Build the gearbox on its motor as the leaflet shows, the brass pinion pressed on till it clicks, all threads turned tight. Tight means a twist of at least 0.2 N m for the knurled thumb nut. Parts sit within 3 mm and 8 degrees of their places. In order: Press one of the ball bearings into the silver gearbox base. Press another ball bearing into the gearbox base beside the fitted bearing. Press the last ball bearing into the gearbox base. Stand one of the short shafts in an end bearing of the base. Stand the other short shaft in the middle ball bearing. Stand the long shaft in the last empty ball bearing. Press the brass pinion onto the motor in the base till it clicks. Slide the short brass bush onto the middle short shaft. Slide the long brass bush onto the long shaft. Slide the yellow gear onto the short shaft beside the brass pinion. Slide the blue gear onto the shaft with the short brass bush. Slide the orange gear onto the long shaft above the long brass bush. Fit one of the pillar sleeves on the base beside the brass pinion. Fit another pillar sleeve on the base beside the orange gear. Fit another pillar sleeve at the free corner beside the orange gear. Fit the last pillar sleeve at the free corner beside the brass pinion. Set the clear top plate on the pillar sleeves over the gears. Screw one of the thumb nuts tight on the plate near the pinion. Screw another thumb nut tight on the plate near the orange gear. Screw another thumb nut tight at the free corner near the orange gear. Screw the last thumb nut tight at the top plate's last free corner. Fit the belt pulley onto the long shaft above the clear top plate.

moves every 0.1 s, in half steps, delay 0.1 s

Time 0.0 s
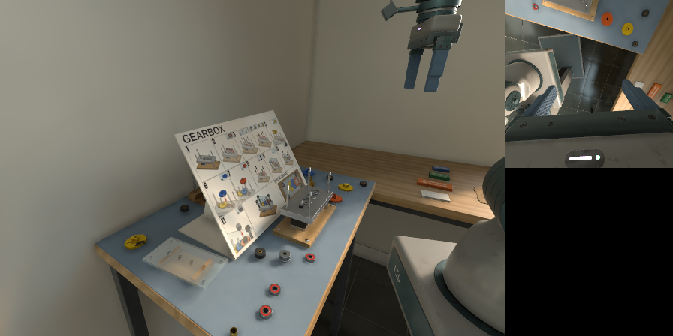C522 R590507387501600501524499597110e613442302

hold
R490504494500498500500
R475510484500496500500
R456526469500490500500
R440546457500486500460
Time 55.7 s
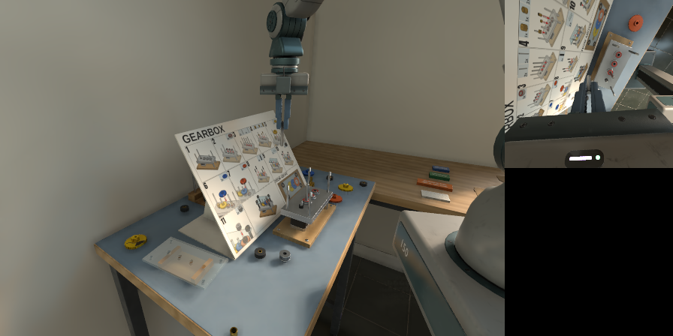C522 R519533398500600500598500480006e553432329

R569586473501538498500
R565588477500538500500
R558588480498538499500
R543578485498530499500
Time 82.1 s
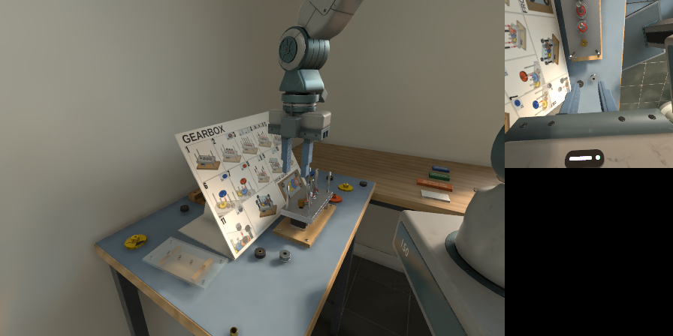C522 R519548362500600500583500444030e561427316

R452552415
R454556416
R452554415
R454554416
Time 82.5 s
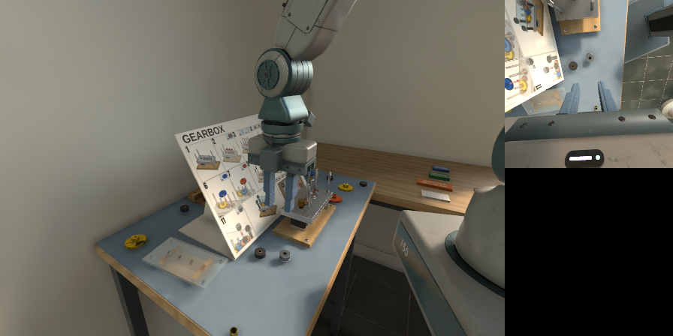C522 R509558344500600500583500444030e552430311

R454554416
R454556416
R453556418
R454558420500500500500
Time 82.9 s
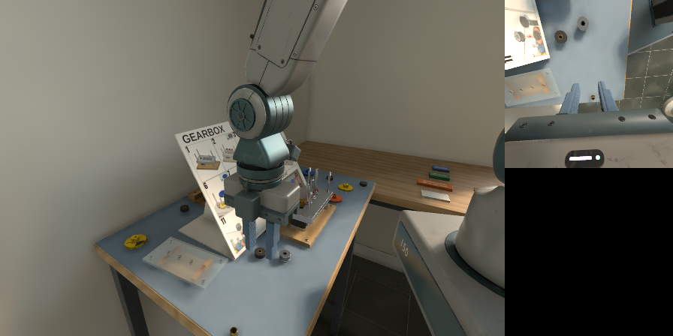C522 R499570327500600500583500444030e541436303

R458562425
R464562434
R476552456
R488538478
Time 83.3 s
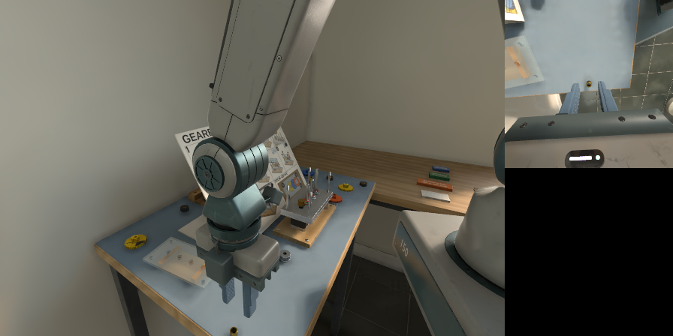C522 R491582312500600501583500444030e529445295

R495522492
R498510496
hold
hold
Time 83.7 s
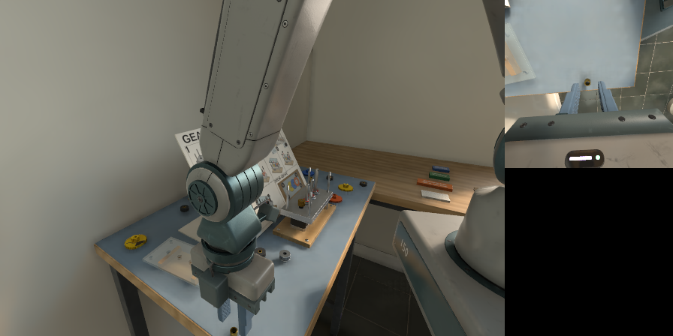C522 R490586310500600500583500444030e525448294

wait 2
R499510502
R496520502
R494526501
R498524499
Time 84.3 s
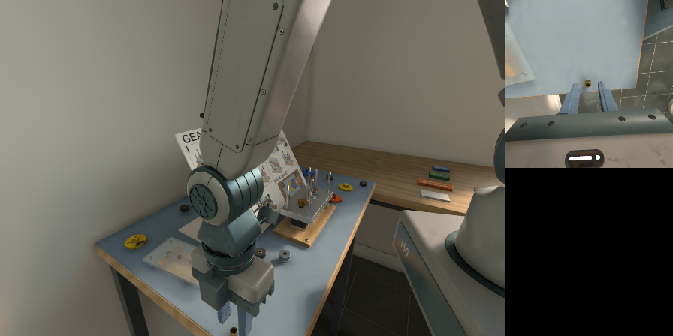C522 R490588311500600500583500444030e523450295

R500520500
R500512500
R500506500
hold
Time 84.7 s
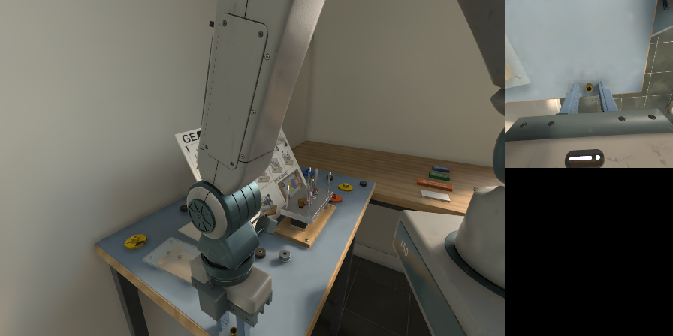C522 R489592311500600500583500444030e520452296

hold
R500500500500500500470
hold
hold
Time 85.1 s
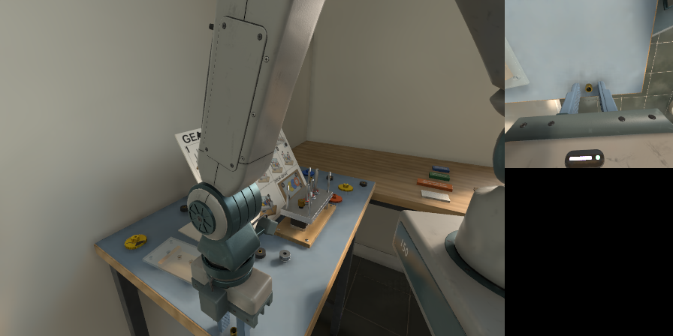C522 R490593310500600500583500444016e520453296

hold
R499496502
R502480504
R507460512
R520442532
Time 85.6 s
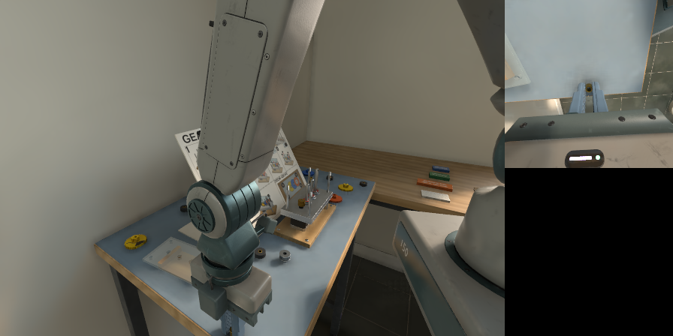C522 R489591311500600500583500444011e521452296

R532432554
R543434573
R550442582
R553452588
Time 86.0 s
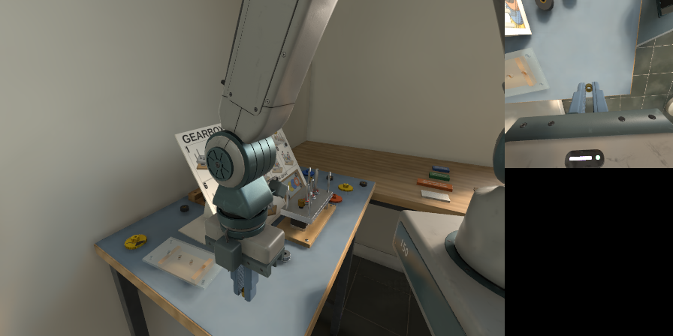C522 R495579320500600500583500444011e531442300

R553458591
R554460594
R555460592
R555460592
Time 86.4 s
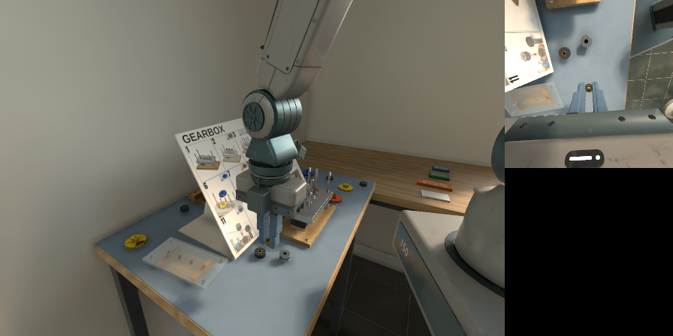C522 R506569339500600500583500444011e541435310

R555460592
R552460593
R552460593500500500500
R555460592
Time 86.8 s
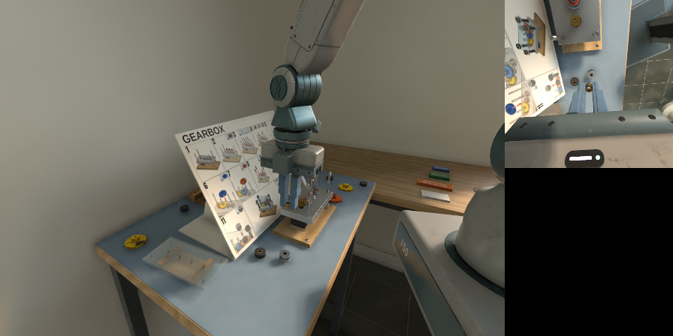C522 R517561358500600500583500444011e550431317

R555462592
R556468595
R554478594
R550502589
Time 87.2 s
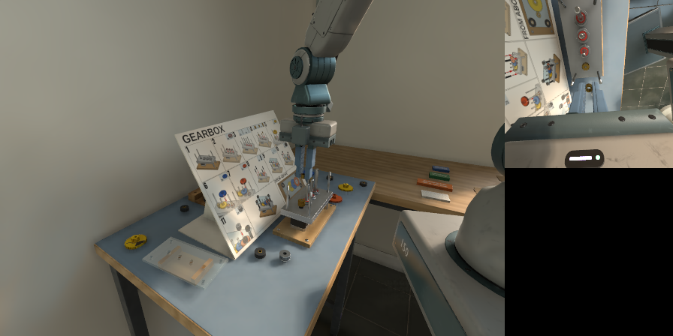C522 R528553377500600500583500444011e556430324

R544526576
R528538549
R512536522
R504524505
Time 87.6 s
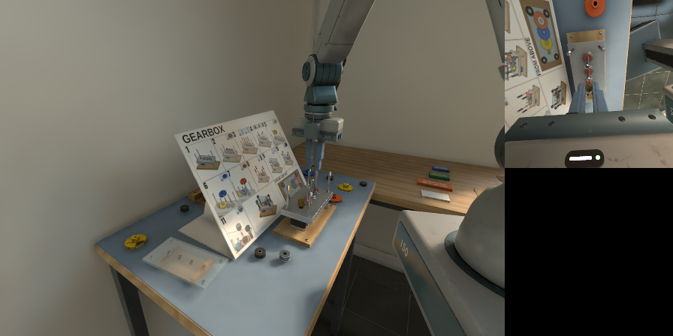C522 R537557392500600500583500444011e552434334

R500514500
hold
hold
hold
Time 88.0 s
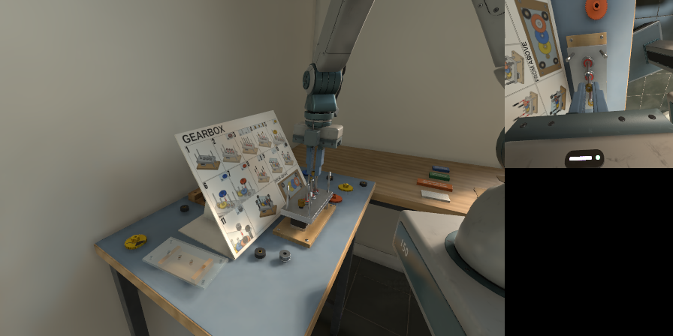C522 R538560393500600500583500444011e550435336

R498504496
R495508492
R494510491
R497508493
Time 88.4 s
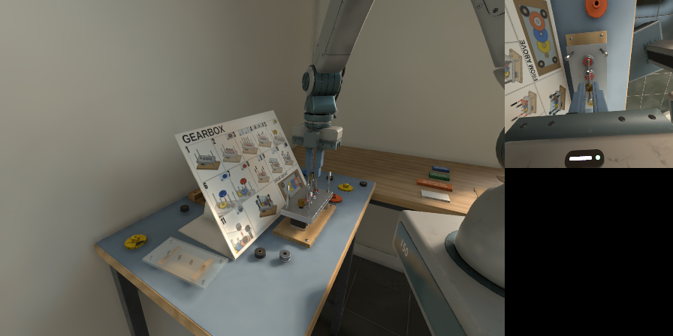C522 R537561392500600500583500444011e549435336

R499508497
R500508500
R500508500
R500506500
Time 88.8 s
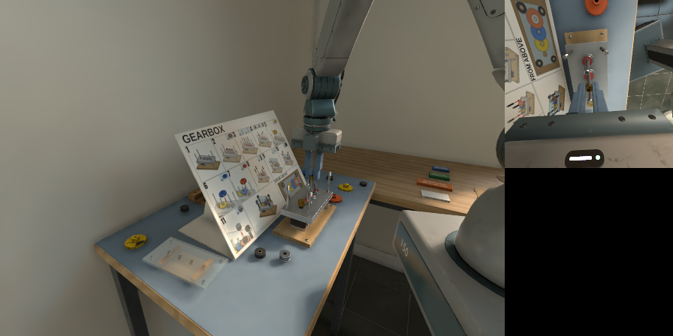C522 R537563392500600500583500444011e549436337

hold
hold
hold
R500514500
R500530500
